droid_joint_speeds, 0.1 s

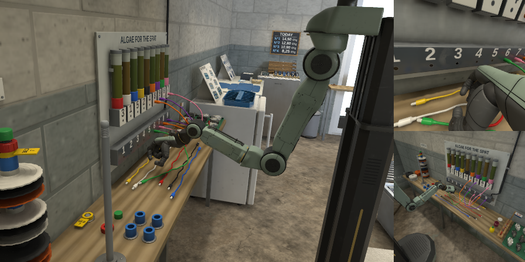R joints 5 10 101 -4 -62 44, 706 -28 817, 36 32 -88, 77 -63 8, 17, tips 22 31 129, 23 82 131, 8 52 90, -14 48 80. Torso joints 593. Camera 252 1183 1400, 20 -93 -31, -97 -23 5

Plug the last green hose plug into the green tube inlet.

[-0.04, 0.00, -0.02, -0.04, 0.01, 0.05, 0.85, 0.000, 0.000, 0.000, 0.000, 0.000, 0.000, 0.000, 0.000, 0.000, 0.000, 0.000, 0.000, 0.000]
